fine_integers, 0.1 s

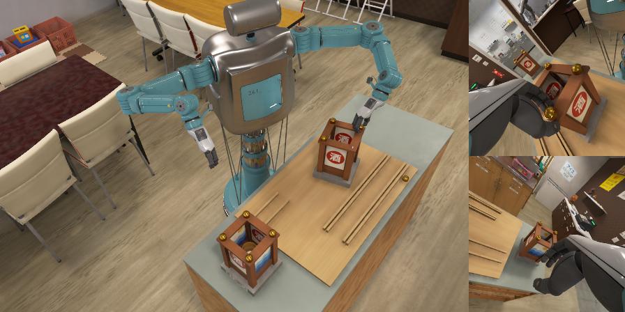R 401 -360 1155, 0 1 -100, 100 0 0, 35, tips 15 22 124, 24 72 125, 7 71 125. L 451 297 1053, -1 1 -100, -25 97 2, 32, tips 15 -23 124, 24 -70 125, 6 -71 125. Base. Camera 1278 -567 2101, -65 22 -73, 42 90 -10
40053,-35976,115529,-22216,-22188,-98,3462,1500,2182,12413,2378,7158,12519,657,7130,12514,45150,29742,105348,3913,-31094,-225,3206,1507,-2348,12445,2432,-7048,12507,634,-7062,12491,0,0,0

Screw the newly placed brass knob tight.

40059,-36005,115503,-22220,-22188,-90,3469,1514,2184,12415,2328,7166,12515,660,7136,12510,45059,29727,105348,10177,-29687,-40,3141,1507,-2549,12446,2332,-7148,12507,631,-7071,12487,9,-7,-1
